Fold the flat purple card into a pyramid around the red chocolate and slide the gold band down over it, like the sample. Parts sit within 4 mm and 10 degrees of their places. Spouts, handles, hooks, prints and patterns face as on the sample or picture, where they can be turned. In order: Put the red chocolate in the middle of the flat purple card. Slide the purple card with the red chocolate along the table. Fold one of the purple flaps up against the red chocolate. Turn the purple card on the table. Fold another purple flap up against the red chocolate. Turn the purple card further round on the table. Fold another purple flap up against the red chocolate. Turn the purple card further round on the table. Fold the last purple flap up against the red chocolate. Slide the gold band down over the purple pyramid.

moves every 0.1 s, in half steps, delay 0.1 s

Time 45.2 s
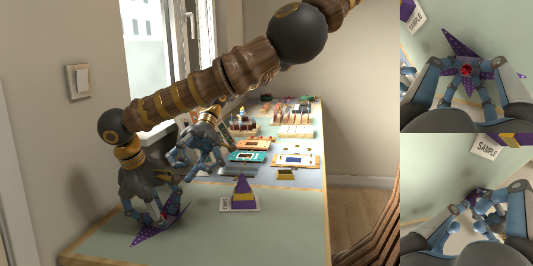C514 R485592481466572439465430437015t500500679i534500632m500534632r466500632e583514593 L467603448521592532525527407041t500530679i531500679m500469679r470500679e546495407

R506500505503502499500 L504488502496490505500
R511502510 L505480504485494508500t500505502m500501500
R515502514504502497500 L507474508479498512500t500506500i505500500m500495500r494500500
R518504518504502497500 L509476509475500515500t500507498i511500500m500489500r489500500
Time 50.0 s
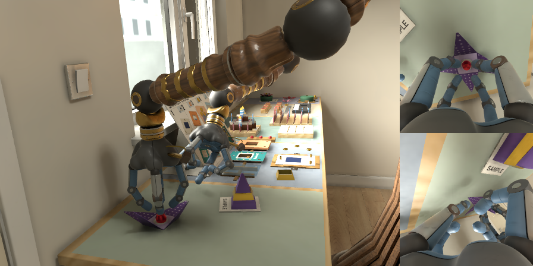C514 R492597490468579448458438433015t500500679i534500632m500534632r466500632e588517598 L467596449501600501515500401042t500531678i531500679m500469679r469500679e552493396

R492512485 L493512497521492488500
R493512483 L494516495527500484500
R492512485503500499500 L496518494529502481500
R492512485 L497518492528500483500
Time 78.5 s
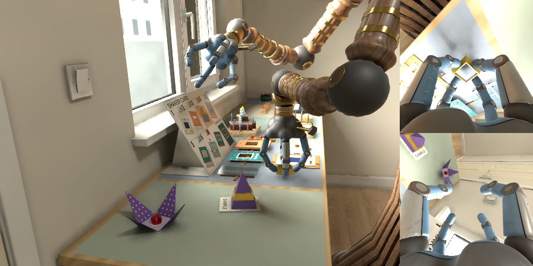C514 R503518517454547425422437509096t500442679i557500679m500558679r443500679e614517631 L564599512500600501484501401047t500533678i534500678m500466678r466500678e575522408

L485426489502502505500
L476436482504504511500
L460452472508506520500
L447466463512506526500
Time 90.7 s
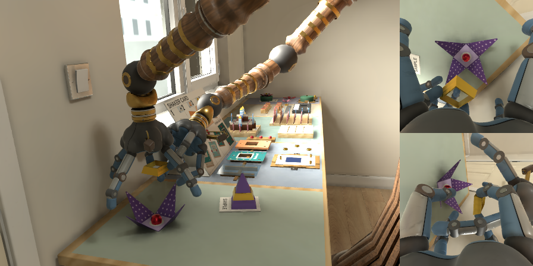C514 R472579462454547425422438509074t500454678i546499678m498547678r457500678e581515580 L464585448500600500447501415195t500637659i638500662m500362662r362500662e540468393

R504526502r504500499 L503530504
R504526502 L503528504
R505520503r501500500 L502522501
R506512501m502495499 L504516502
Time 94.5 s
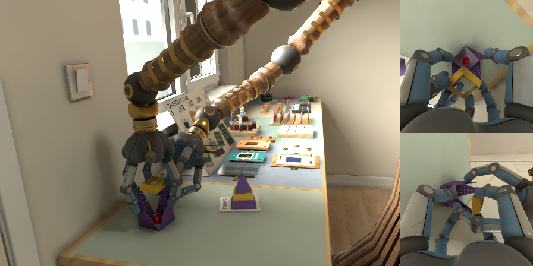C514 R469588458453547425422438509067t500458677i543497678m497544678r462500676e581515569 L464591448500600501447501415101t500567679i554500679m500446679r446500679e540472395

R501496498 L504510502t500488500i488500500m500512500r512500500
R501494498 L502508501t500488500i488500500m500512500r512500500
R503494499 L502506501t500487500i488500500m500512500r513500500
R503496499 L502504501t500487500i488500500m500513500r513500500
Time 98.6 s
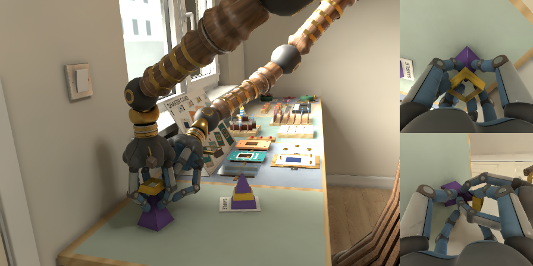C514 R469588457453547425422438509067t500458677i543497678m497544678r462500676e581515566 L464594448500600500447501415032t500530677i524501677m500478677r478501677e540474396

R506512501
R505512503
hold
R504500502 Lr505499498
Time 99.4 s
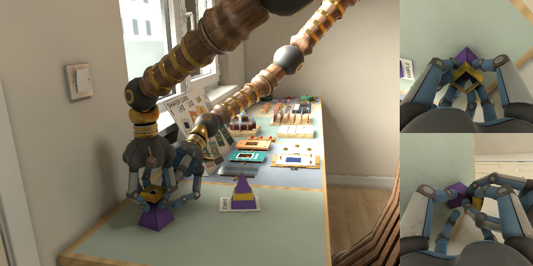C514 R469593457453547425422438509067t500458677i543497678m497544678r462500676e581515561 L464594448500600500447501415039t500534677i526501677m500475677r475500677e540474396

Lr489500501
hold
Li501500500
hold
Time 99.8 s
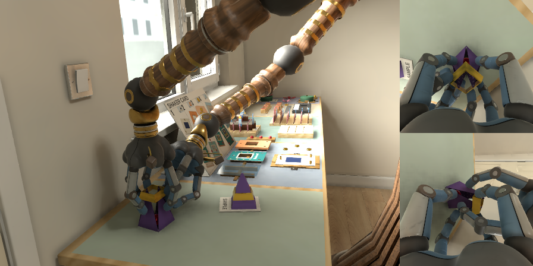C514 R469593457453547425422438509067t500458677i543497678m497544678r462500676e581515561 L464594448500600500447501415065t500543679i543500679m500458679r457500679e540474396

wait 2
R505496503
R505498503
R505504503
R505508503
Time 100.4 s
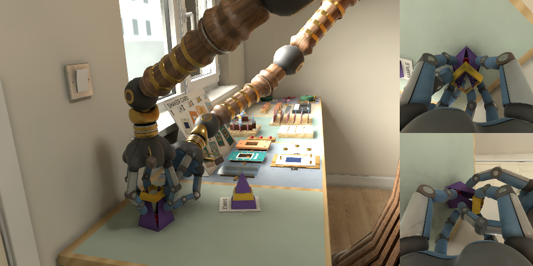C514 R469593457453547425422438509067t500458677i543497678m497544678r462500676e582515561 L464594448500600500447501415066t500543679i542500679m500457679r457500679e540474396

R506506501
R504502502
Rt500497501i500503500m503499500r496500501
Rt500492501i507503501m503506501r488500502
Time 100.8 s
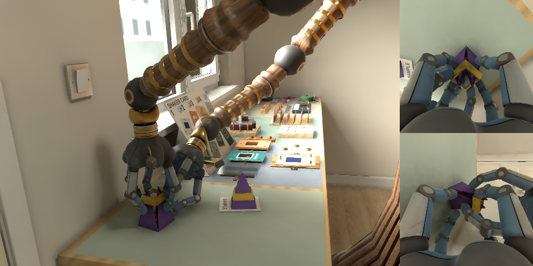C514 R469596457453547425422438509067t500458677i543497678m497544678r462500676e582515559 L464594448500600500447501415066t500543679i542500679m500457679r457500679e540474396

Rt500488501i511503501m503510501r484500502
Ri511502501m502510501r487500502
hold
Ri503500500m500502500
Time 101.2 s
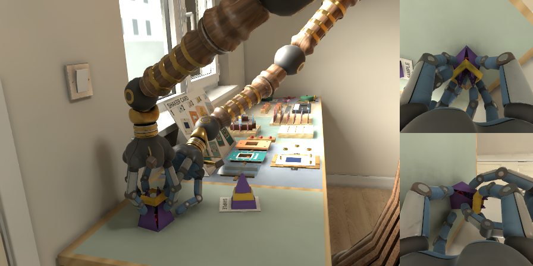C514 R469596457453547425422438509089t500446679i554500679m500554679r447500679e582515558 L464594448500600500447501415066t500543679i542500679m500457679r457500679e540474396

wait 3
R505496504
R509496509
R513494515
R517492524
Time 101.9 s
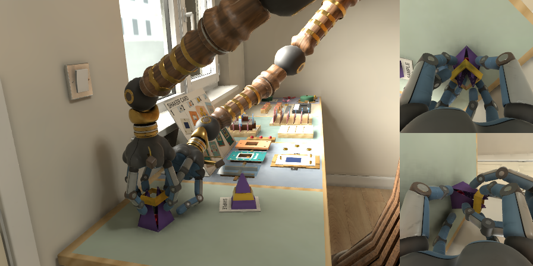C514 R469596458453547425422438509090t500445679i555500679m500555679r445500679e582515559 L464594448500600501447501415066t500543679i542500679m500457679r457500679e540474396

R522492533e509512546
R528488540e513516562
R532478549e522518570
R539468554e539528572 L502490501
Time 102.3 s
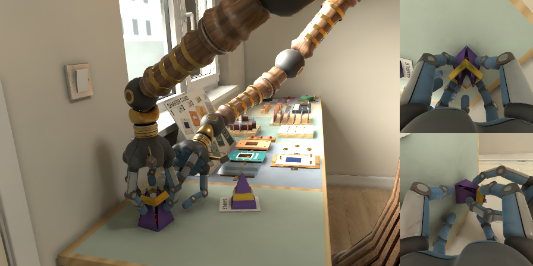C514 R473594465453547425422438510090t500445679i555500679m500555679r445500679e585519571 L464594448500600501447501415066t500543679i542500679m500457679r457500679e540474396

R541462557e550532566 L504482502
R542460560e552530563 L504472502
R540458559 L502466501
R534466549 L502472501e493484501
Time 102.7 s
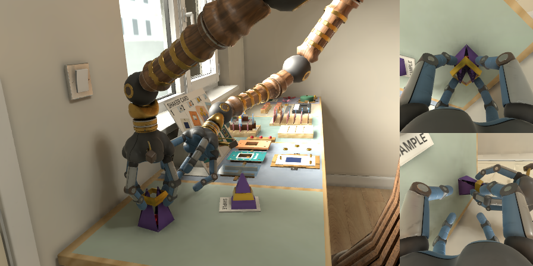C514 R482587478453547426422438510090t500445679i555500679m500555679r445500679e596526587 L464590448500600500447500415066t500543679i542500679m500457679r457500679e540472395

R525476536 L502480501
R515486520
hold
hold
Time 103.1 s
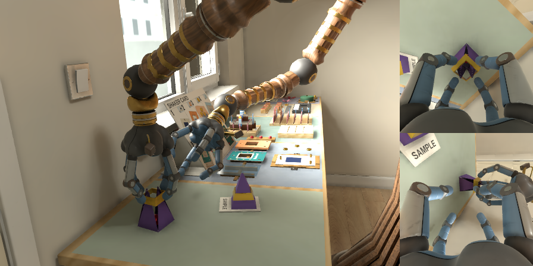C514 R486582484453547425422438510090t500445679i555500679m500555679r445500679e604530594 L464587448500600500447500415066t500543679i542500679m500457679r457500679e540469394

hold
L504496502
hold
L504496502
R502500501
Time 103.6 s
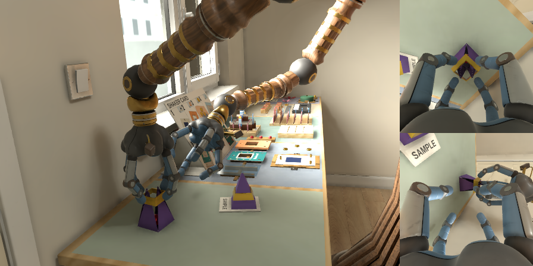C514 R486582484453547425422438509090t500445679i555500679m500555679r445500679e604530594 L464587448500600500447501415066t500543679i542500679m500457679r457500679e540469394

hold
hold
hold
L504500502t500497500i497500500m500503500r503500500
L504504502t500492500i492500500m500509500r509500500
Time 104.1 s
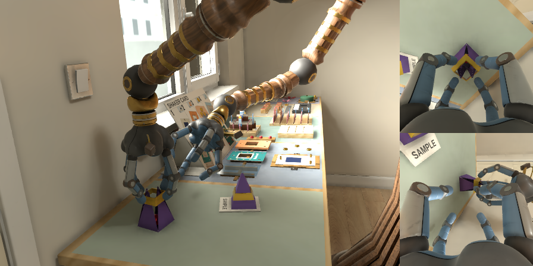C514 R485583484453547425422438509090t500445679i555500679m500555679r445500679e604529594 L464587448500600500447501415066t500543679i542500679m500457679r457500679e540469394

Lt500488500i488500500m500512500r512500500
Lt500488500i488500500m500512500r513500500
L502500501t500497499i495500498m500505498r505500498
L502506501t500496497i493500496m500508496r507500496
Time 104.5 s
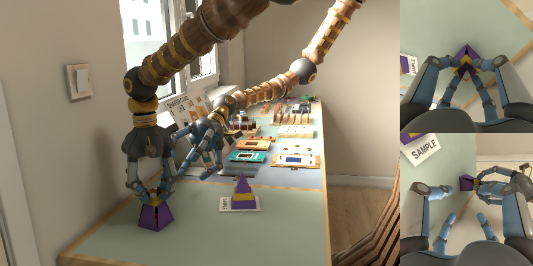C514 R485583484453547425422438509090t500445679i555500679m500555679r445500679e604529594 L464588449500600501447501415046t500532680i533500680m500466680r467500680e540470394

L504514502
L504516502t500496498i494500497m500506497
L502518501
L502520501
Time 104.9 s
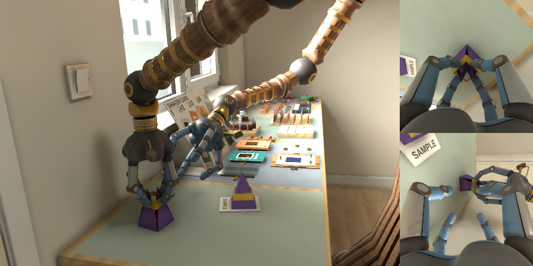C514 R486583484453547425422438509090t500445679i555500679m500555679r445500679e604529594 L464591449500600501447501415045t500532678i533500678m500467679r468500679e540472395

L504520502r506500498
L502518501
L502516501
L504514502
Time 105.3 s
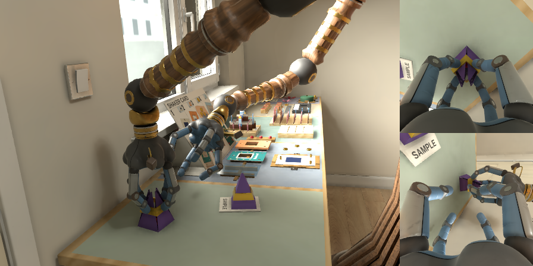C514 R485583484453547425422438509090t500445679i555500679m500555679r445500679e604529594 L464595448500600501447501415045t500532678i533500678m500467678r467500679e540475397

L504510502
L502508501
L502506501
hold
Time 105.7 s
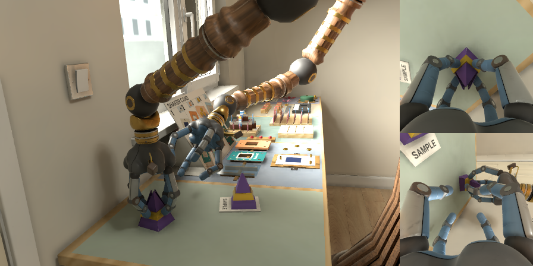C514 R486583484453547425422438509090t500445679i555500679m500555679r445500679e604529594 L464598448500600500447501415045t500532678i533500678m500467678r467500679e540477398

hold
hold
L504500502
L504502502e493500510
hold
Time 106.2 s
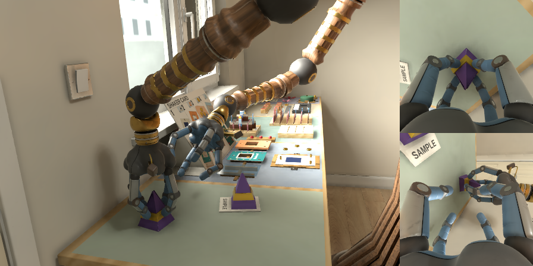C514 R486583484453547425422438509090t500445679i555500679m500555679r445500679e604529594 L464599448500600500447500415045t500532678i533500678m500467678r467500679e540477398

L502502501
hold
hold
L502498501500500500500
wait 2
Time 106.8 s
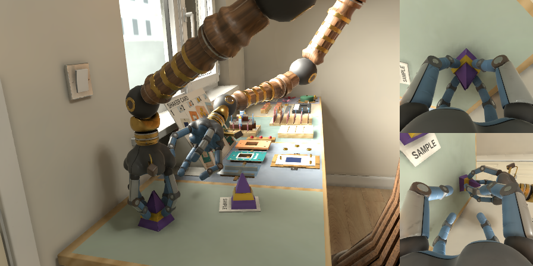C514 R485583484453547425422438509090t500445679i555500679m500555679r445500679e604529594 L464599448500600500447500416045t500532678i533500678m500467679r467500679e540476399

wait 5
Lt500497499i495501499m500507497r506500497
Lt500499500i498500500m500503499r503500499
Lt500501500i500500499m500499500r499500500
L502498501i501500500
Lt500502500i502500500m500498500r498500500
Lt500502500i502500500m500498500r498500500
Lt500504500i504500500m500497500r496500500
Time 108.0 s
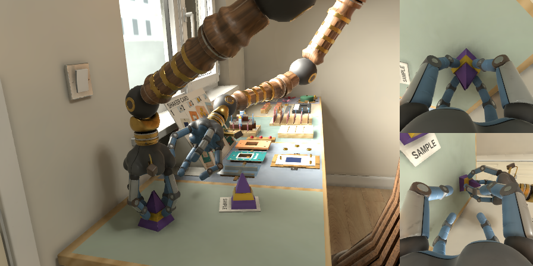C514 R486583484453547425422438509090t500445679i555500679m500555679r445500679e604529594 L464599448500600500447500415049t500533678i534500678m500465679r466500679e540476398

L504496502t500509500i509500500m500491500r491500500
L504496502t500513501i513500501m500488500r487500500
hold
hold
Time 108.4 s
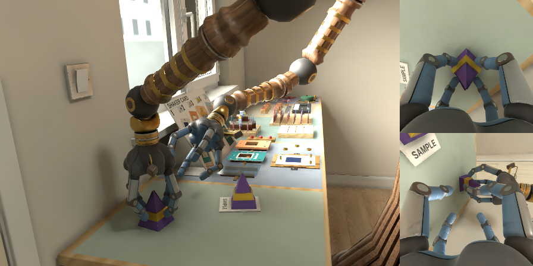C514 R485583484453547425422438509090t500445679i555500679m500555679r445500679e604530594 L464599448500600500447500415066t500543679i543500678m500457679r458500679e540476398

Lt500502500
hold
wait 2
R503496504
R505494504 L504494502
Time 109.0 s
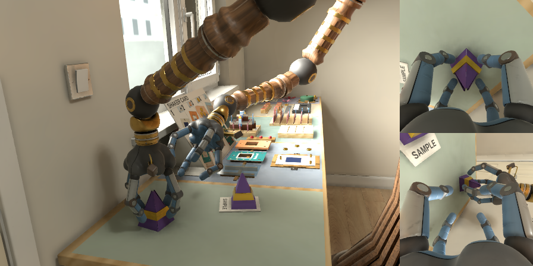C514 R485583484453547425422438509090t500445679i555500679m500555679r445500679e604530594 L464599448500600500447500415077t500549679i548500679m500452679r451500679e540476398

R507490508 L504478502
R512484512 L504456502
R516474519 L502436501
R517470524 L503422499e496458480
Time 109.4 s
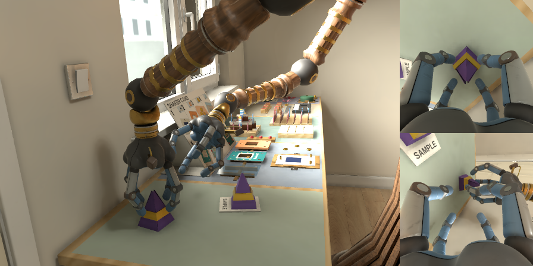C514 R487580487453547425422438509090t500445679i555500679m500555679r445500679e607531596 L464591449500600500447500415077t500549679i548500679m500452679r451500679e540472395

R518470527 L508418497503500504500e505452467
R518470527 L514418493506500510500
R518468527 L522424486512500517500
R519466525 L532432480517500524500
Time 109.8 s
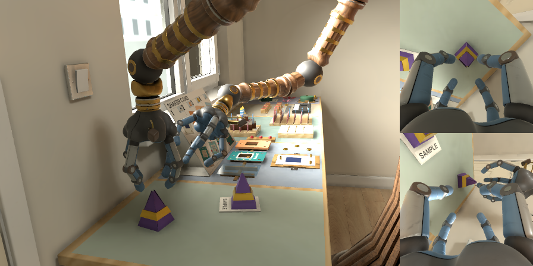C514 R490574492453547425422438509090t500445679i555500679m500555679r445500679e612532598 L465576448494600503447500416077t500549679i548500679m500452679r451500679e543464387

R518470522 L536442480519500525500
R516474519 L533450482516500523500e572492433
R508482515 L521466488512500517500e549492457
R504492511 L512482494506500510500e527502480
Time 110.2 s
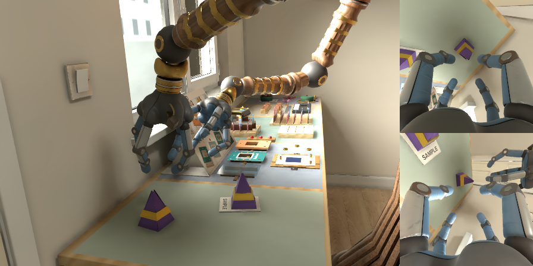C514 R493568496453547425422438509090t500445679i555500679m500555679r445500679e617534601 L471563443476596515447500415077t500549679i548500679m500452679r451500679e559460369

L506492501e510504494
hold
R504498502
hold
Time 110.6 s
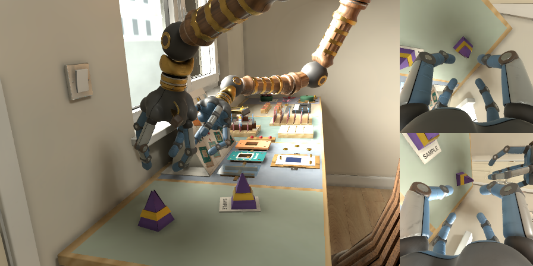C514 R493568497453547425422438509090t500445679i555500679m500555679r445500679e617534601 L472562443474595517447500415077t500549679i548500679m500452679r451500679e563459366

hold
hold
hold
L502500501
L502500501
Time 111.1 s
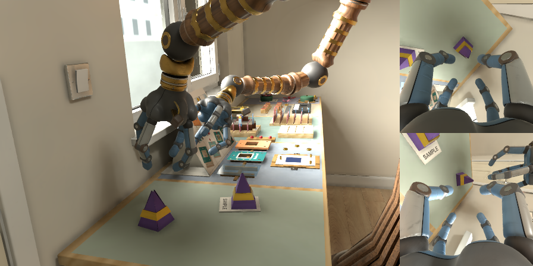C514 R494568497453547425422438509090t500445679i555500679m500555679r445500679e618534601 L472562443474595517447500415077t500549679i548500679m500452679r451500679e563459366

hold
hold
hold
hold
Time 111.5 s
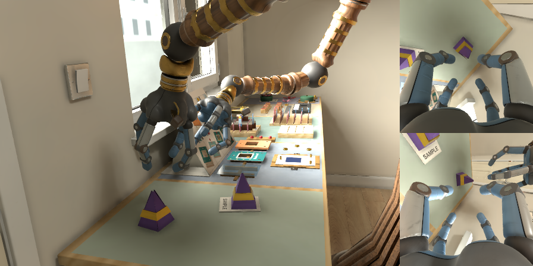C514 R494568497453547425422438509090t500445679i555500679m500555679r445500679e618534601 L472562443474595517447500415077t500549679i548500679m500452679r451500679e563459366

hold
hold
hold
hold
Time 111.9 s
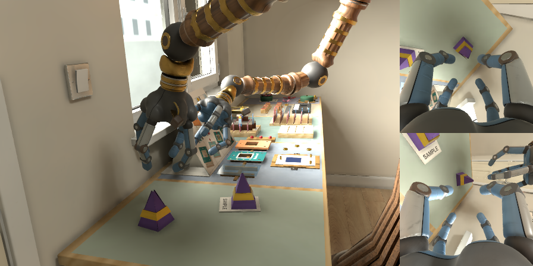C514 R494568497453547425422438509090t500445679i555500679m500555679r445500679e618534601 L472562443474595517447500415077t500549679i548500679m500452679r451500679e563459366

done
